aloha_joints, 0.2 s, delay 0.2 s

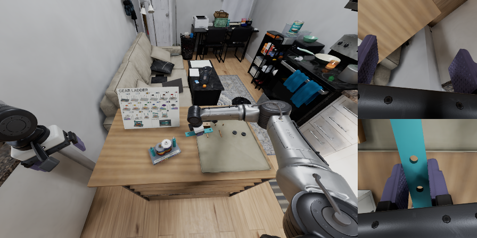R joints 67 63 -87 102 70 -89 -21, 460 -413 129, -12 -23 -97, -89 46 0, 27. L joints 96 29 -86 85 95 -97 56, 585 137 376, 0 0 -100, 0 100 0, 94. Torso joints 465. Base. Head -40 50. Camera 219 -49 750, 49 -41 -77, -64 -77 0
[1.683, 0.504, -1.503, 1.479, 1.658, -1.701, 0.984, 1.00, 1.163, 1.098, -1.510, 1.779, 1.222, -1.559, -0.366, 0.29, 0.465, 0.000, 0.000, 0.000, -0.697, 0.873]

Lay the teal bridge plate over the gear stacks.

[1.682, 0.505, -1.504, 1.479, 1.658, -1.700, 0.984, 1.00, 1.243, 0.935, -1.502, 1.826, 1.254, -1.683, -0.284, 0.00, 0.466, 0.000, 0.000, 0.000, -0.696, 0.872]
